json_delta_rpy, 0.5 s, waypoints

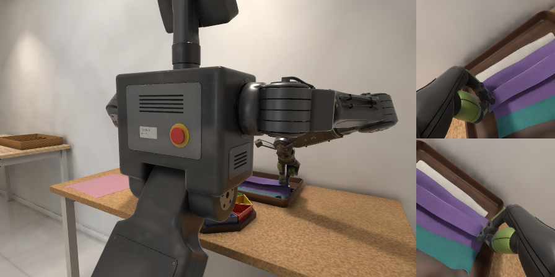R 550 -96 65, 6 6 -100, 100 1 6, 0, tips 12 57 119, 23 43 123, 5 69 124, -10 43 56, -22 42 51. L 564 111 63, 5 -7 -100, -100 1 -5, 0, tips 13 -44 120, 23 -43 123, 6 -54 122, -10 -43 56, -22 -42 51. Base. Camera -444 -347 386, 84 52 -14, 52 -85 1

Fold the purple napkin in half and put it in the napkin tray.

{"right": {"position": {"x": -8.9, "y": -0.1, "z": -11.1}, "rotation": {"roll": 0.0, "pitch": 1.8, "yaw": 0.0}, "thumb": {"thumb_x": 7.0, "thumb_y": 21.1, "thumb_z": -13.0}, "index": {"index_x": -4.8, "index_y": -10.8, "index_z": -5.8}, "middle": {"middle_x": 0.0, "middle_y": -10.8, "middle_z": -3.3}, "ring": {"ring_x": -0.4, "ring_y": -0.5, "ring_z": 0.5}, "little": {"little_x": 0.7, "little_y": -0.9, "little_z": 0.7}}, "left": {"position": {"x": -8.6, "y": 0.0, "z": -10.0}, "rotation": {"roll": 0.0, "pitch": 1.6, "yaw": -0.5}, "thumb": {"thumb_x": 5.7, "thumb_y": -21.5, "thumb_z": -11.2}, "index": {"index_x": -5.0, "index_y": 12.0, "index_z": -6.8}, "middle": {"middle_x": -0.9, "middle_y": 9.1, "middle_z": -4.4}, "ring": {"ring_x": -0.4, "ring_y": 0.4, "ring_z": 0.0}, "little": {"little_x": 0.6, "little_y": 0.7, "little_z": 0.2}}, "base": {"forward": 0.1, "left": -0.1, "turn_left": 0.0}}
